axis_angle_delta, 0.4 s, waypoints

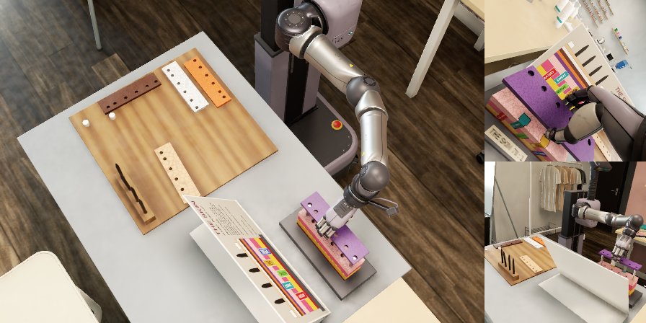R 585 -415 191, -3 -1 -100, 2 -100 1, 50, tips 13 8 105, 18 69 105, 3 70 105, -11 70 102. Base. Camera 865 -874 1576, -37 24 -90, 58 81 -2

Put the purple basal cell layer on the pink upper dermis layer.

position: 0.0 0.1 -0.5; gripper: 3.4; thumb: 0.1 2.7 -0.5; index: 0.0 -1.4 -0.2; middle: 0.0 -0.7 -0.1; ring: 0.0 -0.4 0.0
base: 0.0 0.0 0.0
